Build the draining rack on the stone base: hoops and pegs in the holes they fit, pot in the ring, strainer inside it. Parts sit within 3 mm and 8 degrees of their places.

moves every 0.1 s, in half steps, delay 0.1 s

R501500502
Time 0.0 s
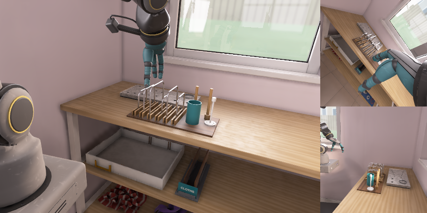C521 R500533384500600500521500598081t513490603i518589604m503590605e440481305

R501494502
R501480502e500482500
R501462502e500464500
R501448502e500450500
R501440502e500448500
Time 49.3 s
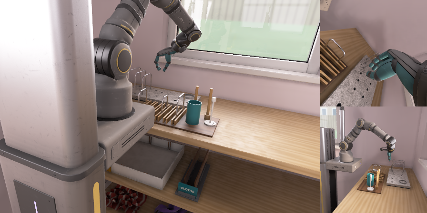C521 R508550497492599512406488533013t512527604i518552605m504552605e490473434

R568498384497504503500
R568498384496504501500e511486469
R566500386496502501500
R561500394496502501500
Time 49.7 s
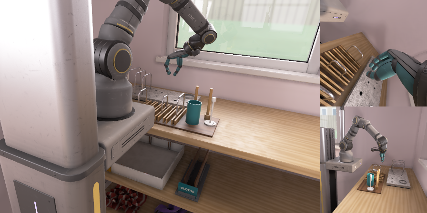C521 R520549476491599511407487535013t512527604i518552605m504552605e492470428

R552500409496502501500
R541498432
R528500454499502501500
R515500476
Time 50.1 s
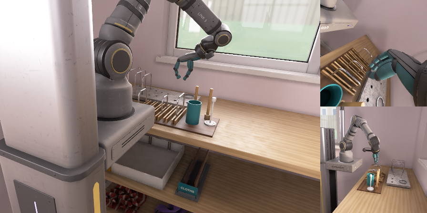C521 R528549463490599510408487537013t512527604i518552605m504552605e494469424

hold
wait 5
R499500501
hold
hold
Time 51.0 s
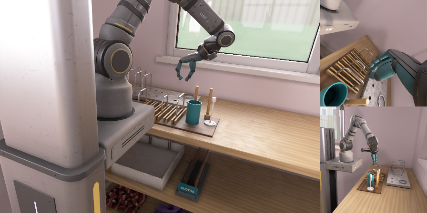C521 R528549461490599510408487537013t512527604i518552605m504552605e495469424

hold
R500512500t501499500i502501500m502501500
R500526500
R500548500i502501500
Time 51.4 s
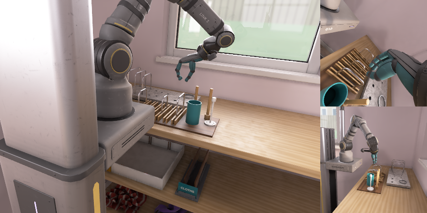C521 R528551461490599510408487537014t512526604i519553605m505553605e495470425

R501562501499500499500
R503568500
R503564500
R500550500
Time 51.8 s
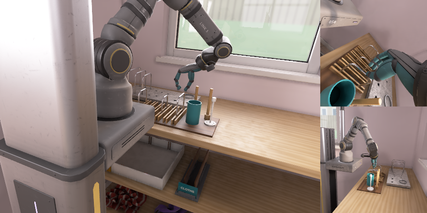C521 R528563461490599509408487537015t513526604i520553605m506553605e499474428

R500534500
R500518500
hold
hold
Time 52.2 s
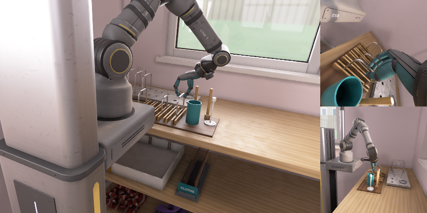C521 R528567461490599509408487537015t513526604i520553605m506553605e501475429

hold
Rt500501501i499498500m499498500
Rt500504500i499496499m499496498
hold
Rt501506499i499496499m499496498
Rt501506499i499496499m499496498
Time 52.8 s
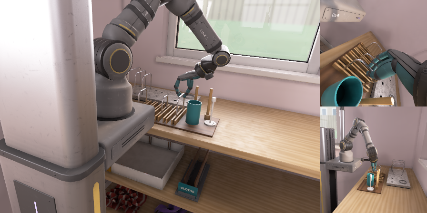C521 R528567461490599509408487537007t513529604i519549604m504549603e501475429

Rt501506499i499496499
Rt501506498i499496498m500496498
Rt500507498m500496498
Ri500496499
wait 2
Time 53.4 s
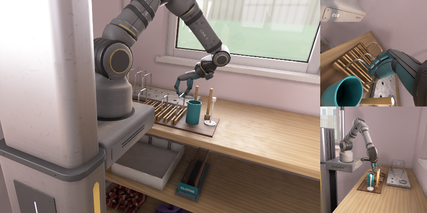C521 R528567461490599509408487537002t513532604i518547604m504547602e501475429

hold
R500486500t501507498
R500470500
R500450500
R500432500
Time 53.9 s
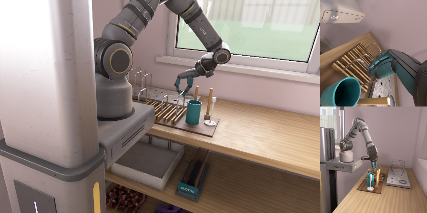C521 R528563461490599509408487537002t513532604i518547604m504547602e499473428

R501410501
R501390501
R500376500
R499374504
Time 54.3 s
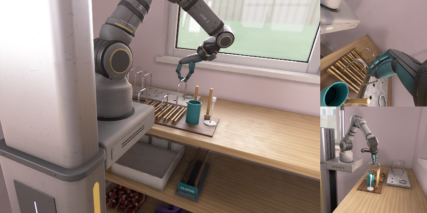C521 R528545461491599510408488537002t513532604i518547604m504546602e493468422

R488388527
R474410553
R459444583
R448474603e485506530
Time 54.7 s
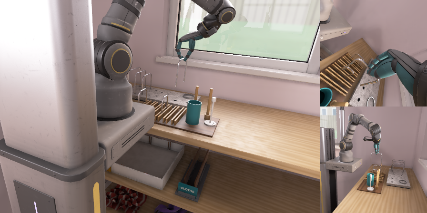C521 R524528469491599509408488537002t513532604i518547604m504546602e489465420

R444494613501500501500
R442500617
R444502615
R444502615
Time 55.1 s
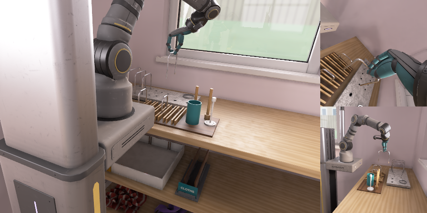C521 R514527489490599509408488537002t513532604i518547604m504546602e488468427

R442502617503500500500
R441502615
R441502615
R444502613
